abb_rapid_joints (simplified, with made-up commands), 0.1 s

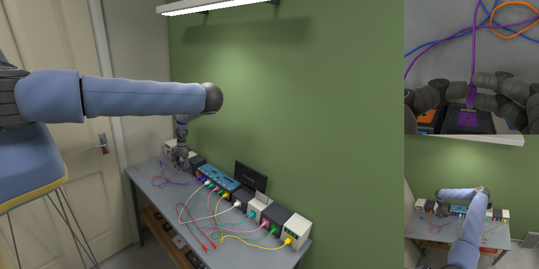R joints 85 22 -115 87 -62 -2 70, 776 -69 71, -3 2 -100, 8 100 2, 4, tips 0 -14 158, 15 10 160, -15 14 159. Torso joints 891. Base. Camera 37 -882 814, 69 60 -41, 66 -75 1
MoveAbsJ [84.7,21.6,-115.2,86.7,-62.0,-1.9,70.0], v10, fine, tool0;
g_MoveTo 4.0;
Set_thumb [0.0,-14.2,158.0];
Set_index [15.2,10.3,159.5];
Set_middle [-15.2,14.1,159.5];
Set_torso [890.9];
Set_base [0.0,0.0,0.0];

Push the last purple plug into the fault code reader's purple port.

MoveAbsJ [83.8,20.3,-116.8,83.4,-59.9,-1.7,67.7], v200, fine, tool0;
g_MoveTo 0.0;
Set_thumb [0.0,4.5,145.5];
Set_index [15.2,-4.0,150.0];
Set_middle [-15.2,-3.1,149.9];
